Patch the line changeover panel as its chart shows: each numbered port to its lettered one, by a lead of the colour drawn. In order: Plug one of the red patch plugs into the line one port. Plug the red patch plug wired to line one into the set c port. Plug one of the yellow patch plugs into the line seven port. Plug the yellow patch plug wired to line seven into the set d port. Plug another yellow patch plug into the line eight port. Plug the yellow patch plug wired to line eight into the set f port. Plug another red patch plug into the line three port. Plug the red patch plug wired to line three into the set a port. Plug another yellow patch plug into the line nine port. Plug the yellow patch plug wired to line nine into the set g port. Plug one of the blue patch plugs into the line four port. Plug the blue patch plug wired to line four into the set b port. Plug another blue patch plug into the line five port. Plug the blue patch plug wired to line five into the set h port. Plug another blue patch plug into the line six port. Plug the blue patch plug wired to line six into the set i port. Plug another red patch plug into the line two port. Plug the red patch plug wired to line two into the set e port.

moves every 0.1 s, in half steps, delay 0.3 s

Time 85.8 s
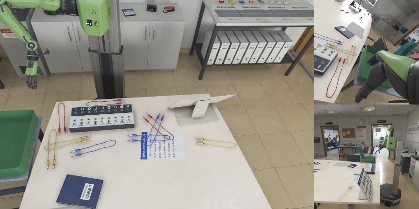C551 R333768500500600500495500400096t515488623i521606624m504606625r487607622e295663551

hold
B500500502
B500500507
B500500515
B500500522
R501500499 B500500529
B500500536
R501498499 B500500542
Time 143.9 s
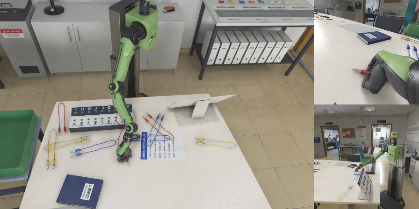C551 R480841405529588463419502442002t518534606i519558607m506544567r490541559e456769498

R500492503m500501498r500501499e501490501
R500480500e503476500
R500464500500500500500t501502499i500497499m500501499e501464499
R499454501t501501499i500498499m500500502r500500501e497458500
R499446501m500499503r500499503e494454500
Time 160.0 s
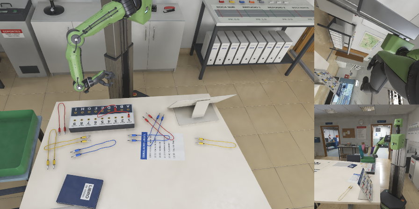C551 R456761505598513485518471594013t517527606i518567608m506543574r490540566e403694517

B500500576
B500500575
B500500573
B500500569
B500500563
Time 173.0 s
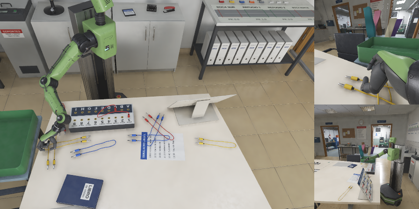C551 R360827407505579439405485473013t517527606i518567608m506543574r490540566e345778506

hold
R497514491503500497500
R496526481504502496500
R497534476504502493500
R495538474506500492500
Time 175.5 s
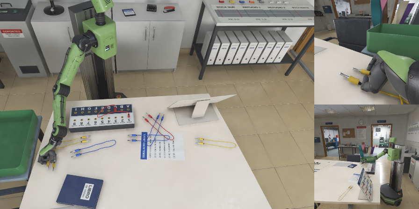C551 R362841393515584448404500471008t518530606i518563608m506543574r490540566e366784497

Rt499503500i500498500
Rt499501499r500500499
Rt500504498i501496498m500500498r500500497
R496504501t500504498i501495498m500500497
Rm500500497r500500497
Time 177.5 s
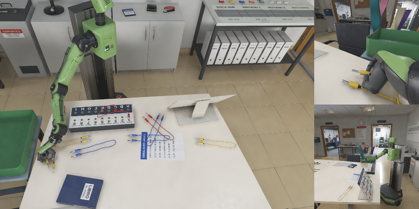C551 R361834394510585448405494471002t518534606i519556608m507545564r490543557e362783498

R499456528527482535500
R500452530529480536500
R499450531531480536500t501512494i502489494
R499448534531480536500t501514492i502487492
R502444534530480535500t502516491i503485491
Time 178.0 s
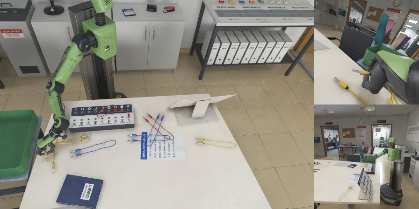C551 R360822401489594467415474453002t518534606i519557608m507545562r490543556e357779498

R503438535530480535500t502518490i503483489
R503434535530478535500t502520488i502482487
R505430534530478535500t503521487i504481487
R506424533527478535500
R509418530524476535500
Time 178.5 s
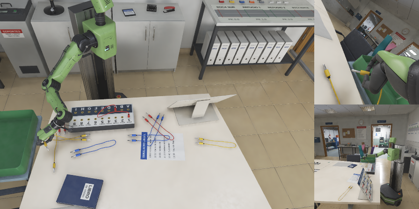C551 R359806411462592489438466430002t518534606i519556608m507545562r490543556e352774497

R510416529523476533500
R511416526519478532500
R511414520515478530500
R512414516510478529500t502518489i504483489r500500499
R514414515506478527500t502514492i503487492m500500499r500501499
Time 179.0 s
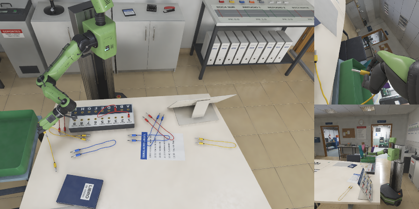C551 R360784420435576497467468411002t518534606i519556608m507545562r490543556e347766495

R514412512505480526500t501510495i502491495r500501499
R515412510501482524500
R514412509496482523500m500500501
R514412509492484521500
R512412507490486518500
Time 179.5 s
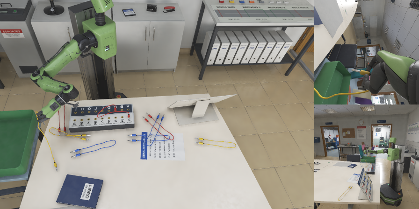C551 R363759423419557487494470405002t518534606i519557608m507545562r490544555e344754493

R512412507488486517500
R514412506487486515500
R514414506485486514500
R515412505481486512500
R515412505480484511500
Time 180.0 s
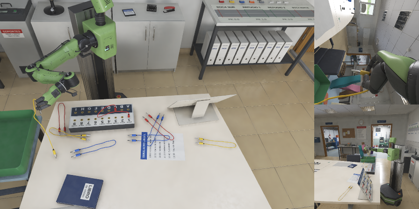C551 R367734425413540470514462408002t518534607i519557608m507545563r490544555e341742492

R518414505480484511500
R518418505481484509500
R517424506481484506500
R517432506481486506500
R515444505484488507500
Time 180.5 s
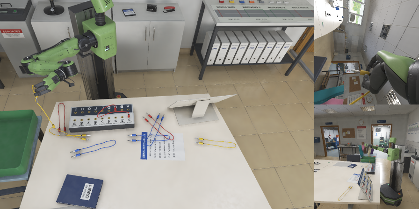C551 R371710426415524452531450419002t518534607i519557608m507545563r490544555e338729494

R514452506489490505500
R511460506490492504500
R510470505493494504500
R506484503
R501494501499498501500
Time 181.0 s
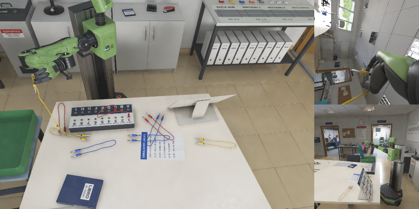C551 R375693427421512440543441431002t518534607i519557608m507545563r490544555e336721496

hold
hold
hold
hold
hold
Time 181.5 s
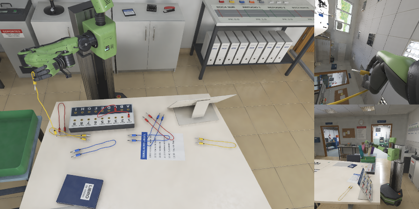C551 R376690427422509438545440434002t518534607i519557608m507545563r490544555e336720497

R500500500500500500500
hold
hold
hold
hold
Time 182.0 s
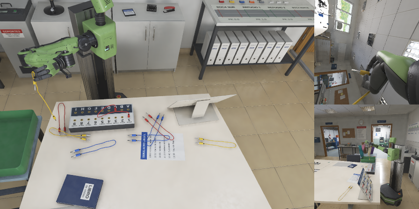C551 R376690427422509438545440434002t518534607i519557608m507545563r490544555e336720497

hold
hold
hold
hold
hold
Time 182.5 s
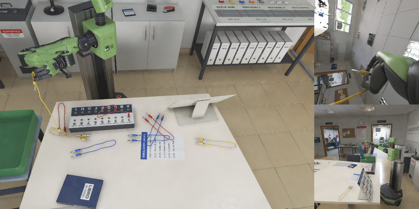C551 R376690427422509438545440434002t518534607i519557608m507545563r490544555e336720497

hold
hold
hold
hold
hold
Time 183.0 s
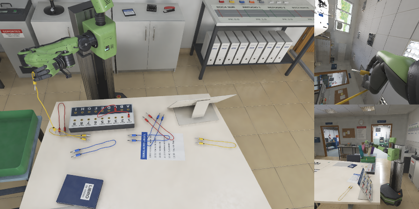C551 R376690427422509438545440434002t518534607i519557608m507545563r490544555e336720497

hold
hold
hold
hold
hold
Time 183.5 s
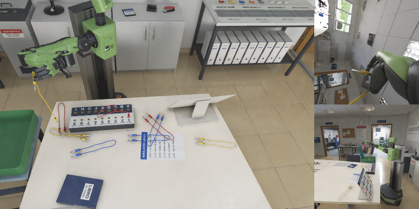C551 R376690427422509438545440434002t518534607i519557608m507545563r490544555e336720497

hold
hold
hold
hold
hold
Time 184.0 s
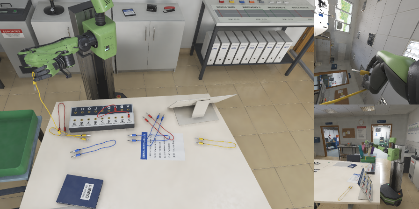C551 R376690427422509438545440434002t518534607i519557608m507545563r490544555e336720497

hold
hold
hold
hold
Rt502510495r500499501
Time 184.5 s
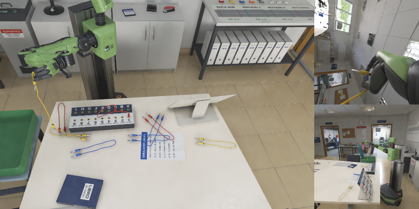C551 R376690427422509438545440434002t518534607i519557608m507545563r490544555e336720497

hold
hold
hold
hold
hold
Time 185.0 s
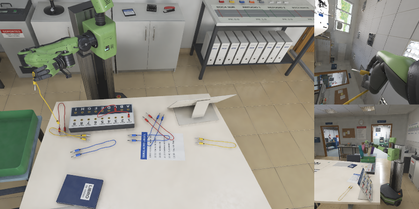C551 R376690427422509438545440434002t519534607i519557608m507545563r490543556e336720497

hold
hold
hold
hold
hold
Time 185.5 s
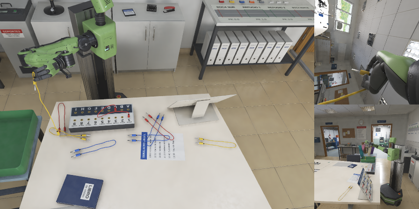C551 R376690427422509438545440434002t519534607i519557608m507545563r490543556e336720497

hold
hold
hold
hold
hold
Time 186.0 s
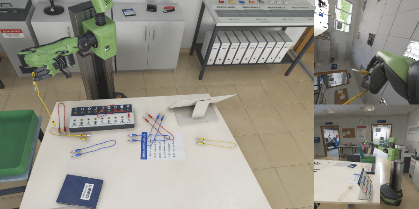C551 R376690427422509438545440434002t519534607i519557608m507545563r490543556e336720497

hold
hold
hold
hold
hold
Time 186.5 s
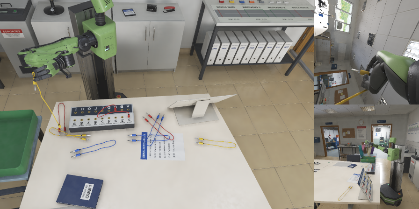C551 R376690427422509438545440434002t519534606i519557608m507545563r490543556e336720497

hold
hold
hold
hold
hold
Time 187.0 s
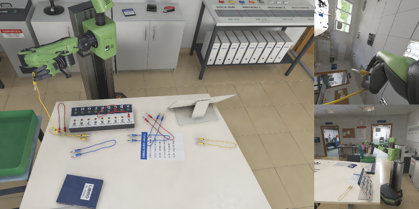C551 R376690427422509438545440434002t519534606i519557608m507545563r490543556e336720497

hold
hold
hold
hold
hold
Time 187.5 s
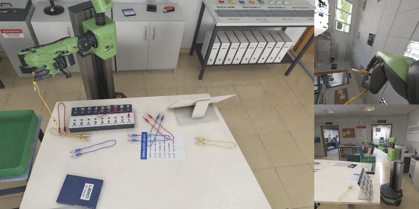C551 R376690427422509438545440434002t519534606i519557608m507545563r490543556e336720497

hold
hold
hold
hold
hold
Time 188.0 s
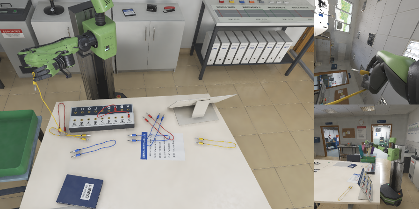C551 R376690427422509438545440434002t519534606i519557608m507545563r490543556e336720497

hold
hold
hold
hold
hold
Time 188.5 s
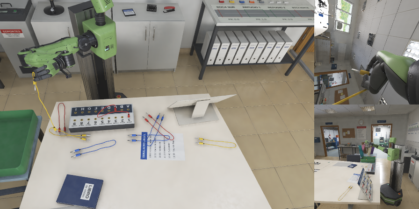C551 R376690427422509438545440434002t519534606i519557608m507545563r490543556e336720497

hold
hold
hold
hold
hold
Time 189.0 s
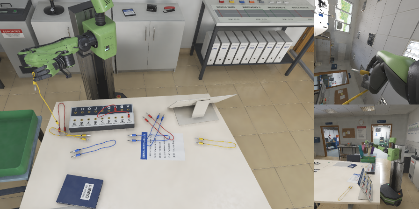C551 R376690427422509438545440434002t519534606i519557608m507545563r490543556e336720497

hold
hold
hold
hold
hold
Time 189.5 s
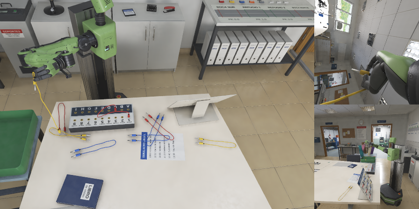C551 R376690427422509438545440434002t519534606i519557608m507545563r490543556e336720497

hold
hold
hold
hold
hold
